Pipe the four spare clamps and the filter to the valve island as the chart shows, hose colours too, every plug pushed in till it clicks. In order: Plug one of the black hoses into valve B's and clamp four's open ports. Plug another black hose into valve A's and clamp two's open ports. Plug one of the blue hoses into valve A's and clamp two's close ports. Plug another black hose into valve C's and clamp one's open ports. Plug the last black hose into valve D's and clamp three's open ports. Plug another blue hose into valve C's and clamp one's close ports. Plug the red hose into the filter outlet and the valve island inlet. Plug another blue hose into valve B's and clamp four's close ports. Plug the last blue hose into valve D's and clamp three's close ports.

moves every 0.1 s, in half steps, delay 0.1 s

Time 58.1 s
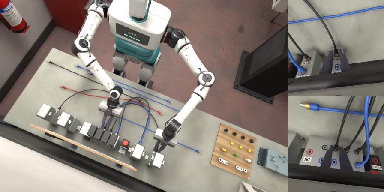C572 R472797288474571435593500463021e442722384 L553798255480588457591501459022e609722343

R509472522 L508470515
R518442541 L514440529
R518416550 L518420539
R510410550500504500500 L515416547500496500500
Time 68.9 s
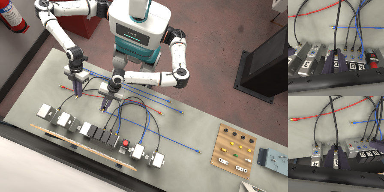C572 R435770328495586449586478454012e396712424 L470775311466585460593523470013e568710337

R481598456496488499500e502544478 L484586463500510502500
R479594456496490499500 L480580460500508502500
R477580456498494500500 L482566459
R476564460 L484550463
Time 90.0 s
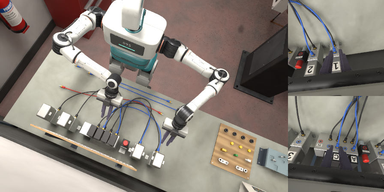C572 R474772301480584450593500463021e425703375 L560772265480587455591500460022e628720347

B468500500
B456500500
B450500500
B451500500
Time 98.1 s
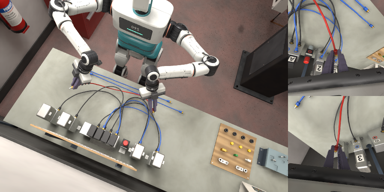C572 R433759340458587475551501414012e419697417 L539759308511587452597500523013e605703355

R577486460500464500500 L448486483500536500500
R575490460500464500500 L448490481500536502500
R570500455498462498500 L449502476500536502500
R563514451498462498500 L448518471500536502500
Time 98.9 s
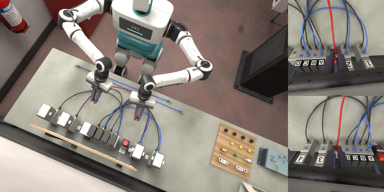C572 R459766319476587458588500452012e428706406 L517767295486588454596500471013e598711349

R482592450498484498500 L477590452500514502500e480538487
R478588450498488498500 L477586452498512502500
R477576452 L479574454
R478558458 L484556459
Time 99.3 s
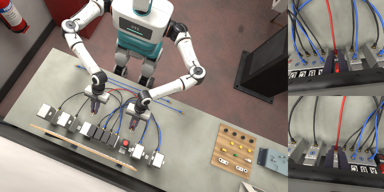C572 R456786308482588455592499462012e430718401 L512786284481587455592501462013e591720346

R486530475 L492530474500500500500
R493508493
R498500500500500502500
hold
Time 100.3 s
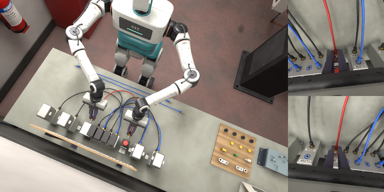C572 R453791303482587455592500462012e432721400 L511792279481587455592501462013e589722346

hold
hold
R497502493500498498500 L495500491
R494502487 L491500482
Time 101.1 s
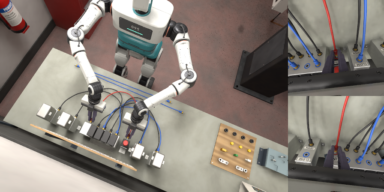C572 R452791300483588455593499463012e435723398 L509792275481588456592501462013e584723345

R488500474 L490500474
R487500469 L489500470
R485500465 L487500466
R484500461 L484500461
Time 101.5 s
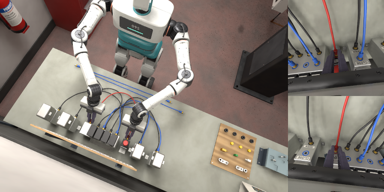C572 R451791297483589457593499462012e439725396 L508792273482588457592500462013e580724345

R485500467 L487500467
hold
R489498478 L492500476
R494500487 L496500487
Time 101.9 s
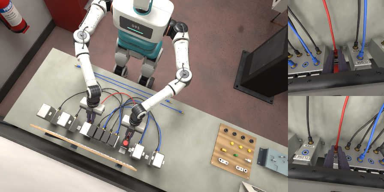C572 R451792297483589458593500462012e440725396 L508792273482589458592500462013e579724345

R497500495 L499500494
R500500502 L500500500
hold
R500498502 L500498500
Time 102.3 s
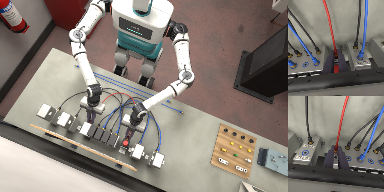C572 R451792297483588455593499463012e436723397 L508792273481587455592501462013e582724345

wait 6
R500498502500500500510 L502496502500500500510
R502498502500500500509 L502496502500500500509
hold
hold
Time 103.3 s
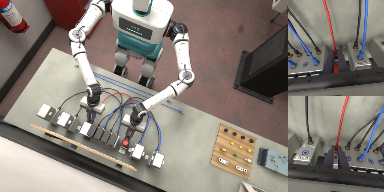C572 R451792297483588455593499463012e436723398 L508792273481587456592501461013e583724345

hold
L500500500
R503486509 L505486509
R508456526 L512454528
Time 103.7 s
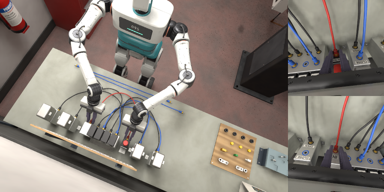C572 R452790298483588455593499463021e435722398 L508791274481587456592501462022e584723345

R515432545500502500500 L521430544500498500500
R516426561500506500500 L533426558500492500500
R505446570502514500500 L543446560500484500500
R485474577502526500500e471458532 L552476553500472500500
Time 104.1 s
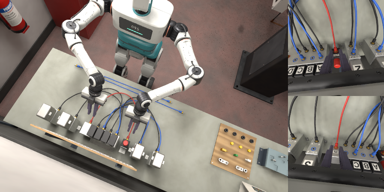C572 R454776311480587455591499458021e427712404 L515776285483587453595501467022e595715348

R473496577502534500500 L555500546502464498500e531482511
R470506574502536500500 L556508542502462498500e523484510
R468510574502536500500 L554510541502462498500
R468514574502536500500 L556512542502462498500
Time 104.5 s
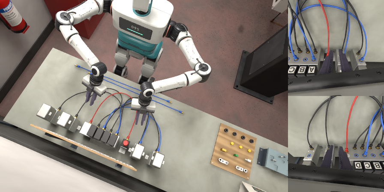C572 R448776327469587462577499436021e421707410 L527777295497587451600501495022e601712350

R468512572502536500500 L556512542500464498500
R468512572502538500500 L556512542500464500500
R468510572502538500500 L554510541500462500500
R470510572502536500500 L554510541502462498500
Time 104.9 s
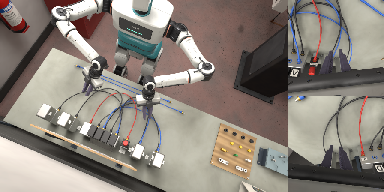C572 R440779343460587472556499417021e416705415 L539779305511587451597501523022e605712352

R470510574502534500500 L552510541502464498500
R470512574502536500500 L554510543500464498500
R472512572502536500500 L554510543500462498500
R472510572502536500500 L554510543500462500500
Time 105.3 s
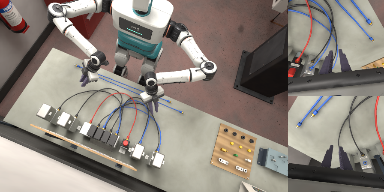C572 R434781359454587484532499405021e412705420 L551781314524587457587500549022e609712353

R472510572502536500500 L553512545502464500500e517496509
R472510572502536500500 L553510545502464498500e515500507
R472510574502536500500 L552508543500464498500e515508505
R472510572502534502500 L552512543500462498500e519506507
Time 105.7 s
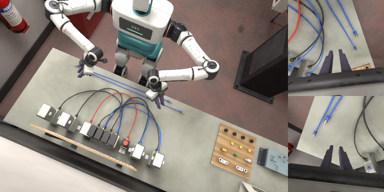C572 R427783375451587497505500400021e406706426 L563783324535587465570500571022e613713355

R474510573502534502500 L551512545500462500500
R474510573500536500500 L553510545500464500500
R474520571500536500500 L551518545502464498500e522498512
R475538569502534500500 L549534545502464498500e518498511
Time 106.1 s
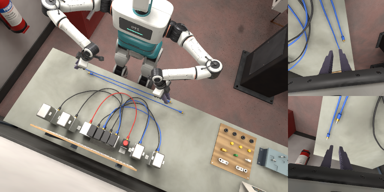C572 R421786392452587510478499403021e401708434 L574786334544587476547500588022e618714357

R481554552502524500500 L537550534500472500500
R492564525502512500500e494524497 L517564517500486500500
R499550506 L505556505
R500524500 L500528500
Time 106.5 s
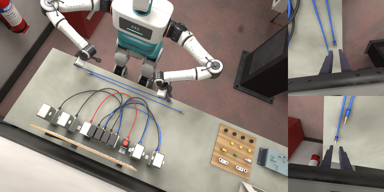C572 R419798399453587517466500406021e399713435 L579798339547587482535500594022e619718357

hold
hold
hold
hold
hold
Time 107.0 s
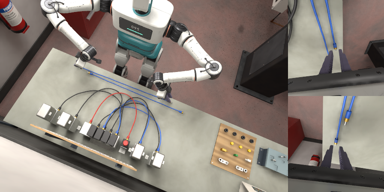C572 R419799399453587517467500406021e399714435 L579799339547587482535500594022e619718357

R500500498 L500500498
hold
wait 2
R501522504 L502522498
R501542506500502500500 L504542499
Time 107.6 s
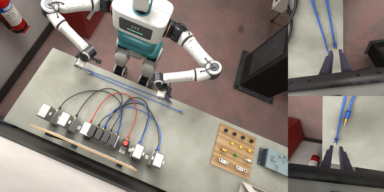C572 R419799398453587517467500406021e399715435 L579799339546587482535500594022e619719357

R499544504 L504546499
R500538502 L502540500500500500500
R500524502 L500524500
R500508500498500500500
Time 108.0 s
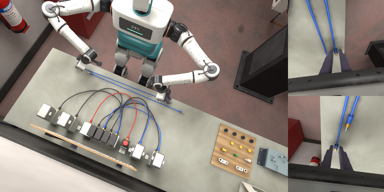C572 R419809400453587518466501406021e399719433 L580809339547587483535500594022e618723356

L500502498500500500500
hold
R500500498500500500479 L500502498500500500479
hold
hold
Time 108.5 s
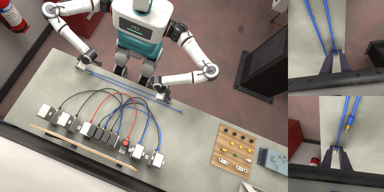C572 R419809399453587517466500406021e399719433 L580809339547586483535500594021e618723356

hold
hold
hold
R500494500 L500496500
R500462498500496500500 L498464500502504500500
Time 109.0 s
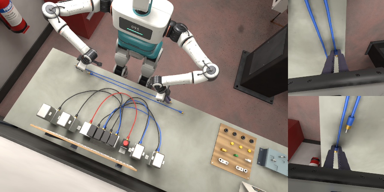C572 R419809399453587517466500406012e399719433 L580809338547586482535500594013e618722356

R499428496500492500500 L492426497500510500500
R497408491500482500500 L485404495500518500500e510454514
R496400485502474500500e499450530 L479398493500528498500
R495398481502470500500e503448529 L472396487500532498500
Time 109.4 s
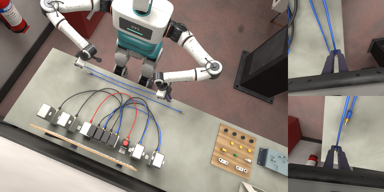C572 R419793398452587511476499403012e398710439 L578792337544587478545500589013e620714359

R496402477502468500500 L466400486500534500500
R495412471502466502500 L454414484500536500500e485450508
R492426462500466502500 L442428480500536498500e471448501
R491442456500464500500 L431442477500536498500e462460494
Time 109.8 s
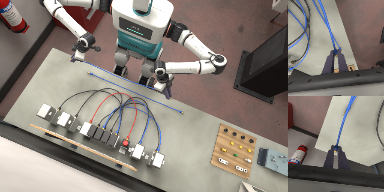C572 R418772392450587500501500400012e399702445 L569772334537587466568500574013e617703360

R492456450500464500500 L421456475502536500500e459470489
R491466446500464500500 L415468474500538502500e453476488
R491474442500464500500 L409476471500538502500
R490480440500464500500 L404482470500538502500
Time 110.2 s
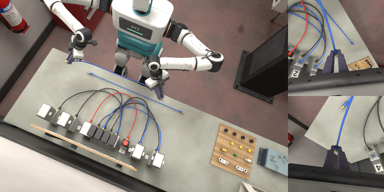C572 R416763381453587487528501404012e399700447 L551763329526587458586499552013e606698357

R492486440500464500500 L401486472500538502500
R492486440498464500500 L401486472500538502500
R492484440498464500500 L403486474500536502500
R492486440500464500500 L401486472500536502500
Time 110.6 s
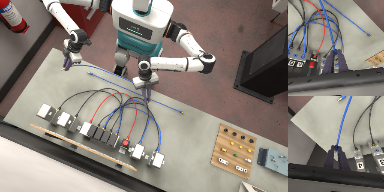C572 R414759367458587474553501415012e399701446 L529759322513587453597499525013e594696354

R492490440500464500500e501502496 L401488472500538502500
R492494438498464500500e501504494 L404492470500538502500
R490500436498464500500e500510490 L406500466498538502500
R485518431500464500500e499518484 L411514461498538502500
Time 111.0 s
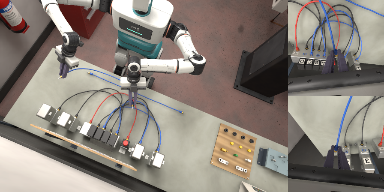C572 R412757353467587464574501433012e399703443 L508757316500588452600499497013e582698352

R483536428500464500500e500524478 L418532454500536502500
R481558430498470500500 L434554447500532502500
R478574436498476500500 L453574442500526502500
R477582440498480500500 L465584440500522502500
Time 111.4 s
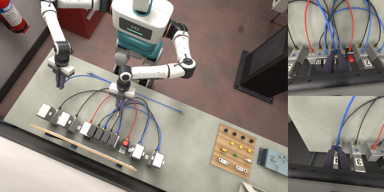C572 R408767338477588458588500453012e399709437 L491766305487588454596499472013e573706349

R479582442500486500500 L473584439500516502500
R480572448500492500500 L478574446498510502500
R483556457 L483560455
R490530476 L492534472
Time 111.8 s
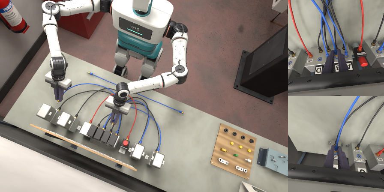C572 R403783325482588456593500462012e402718428 L485783293482588455592500461013e568717347

hold
hold
L502500500
hold
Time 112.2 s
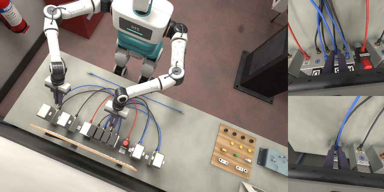C572 R403785324481588455592500462012e402718427 L484785290481587455592500462013e567718347

R499502496 L499502496502502500500
R497500491498500500500 L496502487502504500500
R498500488 L493502483500504500500
R496500485 L492500485
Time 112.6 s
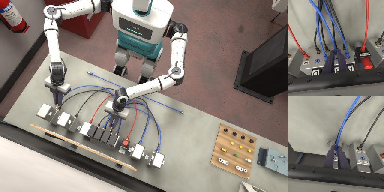C572 R402785322482587455592500462012e403719426 L484786288480588456592500460013e566719347

R494500485 L492500485
R493500483 L493500483
R490500476 L490500476
R487500469498500502500 L487500469
